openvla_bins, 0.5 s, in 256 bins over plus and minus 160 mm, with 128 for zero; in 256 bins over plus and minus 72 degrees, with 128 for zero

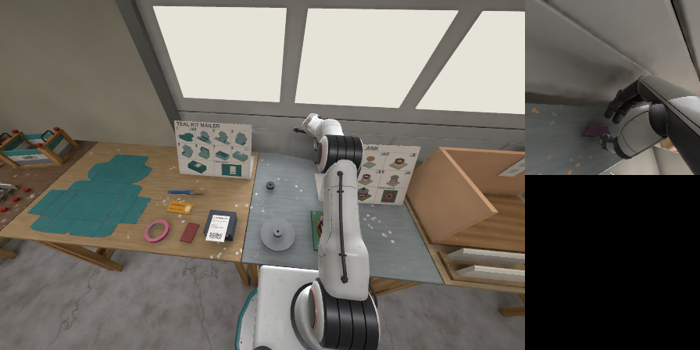R 361 -119 1071, 19 77 62, 68 -55 48, 32, tips 21 40 177, 34 93 178, 9 93 178, -14 57 94, -30 56 84. Base. Camera 799, 0 -65 -76

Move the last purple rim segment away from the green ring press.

131 143 144 128 128 127 87 129 123 128 128 134 128 128 133 128 128 128 128 128 128 128 128 128 128
